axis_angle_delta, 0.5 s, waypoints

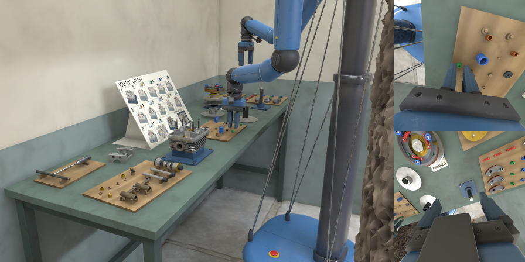R 562 -394 265, 0 0 -100, 0 -100 0, 94. L 340 100 43, 0 0 -100, 98 20 0, 19. Base. Camera -434 1403 484, 57 -76 -30, -80 -60 0

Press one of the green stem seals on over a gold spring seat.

right position: 0.0 0.0 0.0
left position: 0.0 0.1 -1.7; gripper: 0.0
base: 0.0 0.0 0.0
